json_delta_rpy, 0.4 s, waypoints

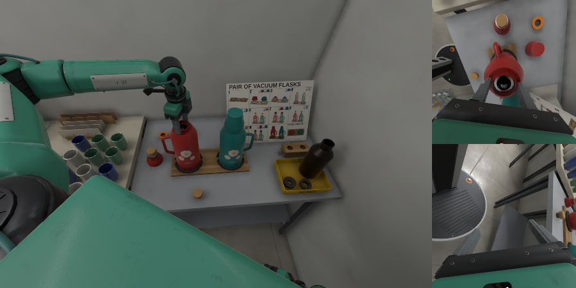R 218 -59 -6, -5 73 -68, 32 65 69, 110. L 506 377 252, 0 0 -100, 99 16 0, 57. Base. Head 27 50. Camera 121 37 734, 57 29 -77, 45 -89 0

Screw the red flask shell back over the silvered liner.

{"right": {"rotation": {"roll": 0.1, "pitch": 0.0, "yaw": 0.0}}, "left": {"position": {"x": 0.1, "y": -0.2, "z": -8.3}, "grip": 0.43}}
